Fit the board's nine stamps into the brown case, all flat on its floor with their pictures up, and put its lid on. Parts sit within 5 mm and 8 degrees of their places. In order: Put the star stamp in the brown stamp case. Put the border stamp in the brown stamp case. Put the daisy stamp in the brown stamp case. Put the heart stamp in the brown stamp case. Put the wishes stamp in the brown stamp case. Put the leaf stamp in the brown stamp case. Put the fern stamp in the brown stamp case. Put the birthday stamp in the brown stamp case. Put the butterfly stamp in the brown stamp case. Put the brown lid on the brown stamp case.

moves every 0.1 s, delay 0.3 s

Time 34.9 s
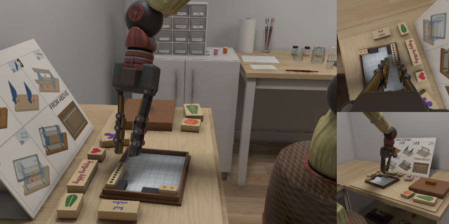C521 R481586418487593465406500534024e573460439

R520499531501520499500
R520498532501520500500
R520499532501520500500
R521498532501520499500
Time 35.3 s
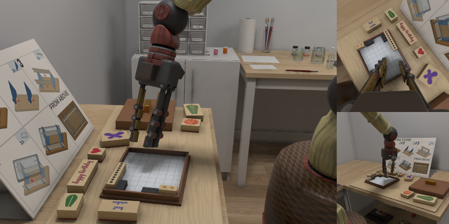C521 R488586431478593470419500559042e584457441

R521498532501519499500
R520498532500520499500
R520499532500520500500
R520499532501520500500
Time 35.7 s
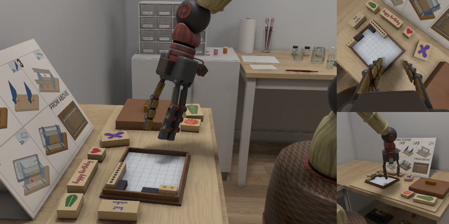C521 R496585444471593477439500579065e594455441

R521499532501520499500
R521498532501520499500
R520499532501520499500
R520499532501520499500
